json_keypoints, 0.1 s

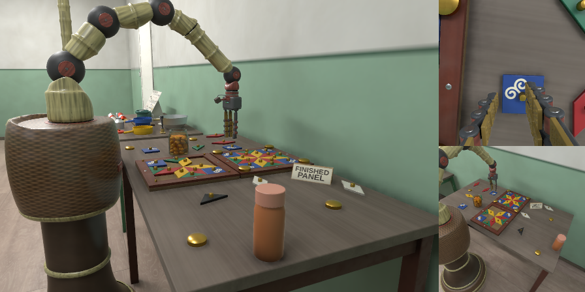R 673 277 81, 0 -1 -100, -50 87 -1, 36. Base. Camera 524 -1207 371, 6 97 -23, 100 -6 0
{"arm": {"points": [673.5, 278.7, 200.7, 687.0, 252.6, 80.9, 659.0, 301.6, 80.4]}, "base": [0.0, 0.0, 0.000]}

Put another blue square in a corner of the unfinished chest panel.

{"arm": {"points": [678.8, 298.1, 176.9, 692.7, 273.0, 57.0, 664.7, 321.9, 56.7]}, "base": [-0.1, 0.2, 0.000]}
